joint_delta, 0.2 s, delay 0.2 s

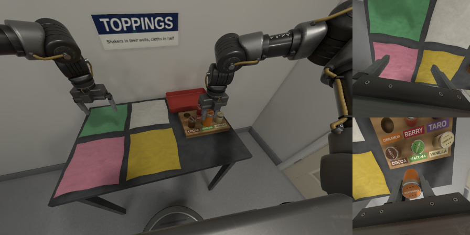R joints 119 30 -116 111 -71 20 -16, 496 -223 171, -1 0 -100, 8 -100 0, 41. L joints 122 26 -124 89 -72 29 149, 574 267 205, 0 0 -100, 0 -100 0, 110. Torso joints 672. Base. Head -9 46. Camera 130 -12 569, 69 -10 -72, -15 -99 0

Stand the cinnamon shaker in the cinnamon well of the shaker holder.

R472398467282506549388490 L501500500500499501499500 T499 B500500500
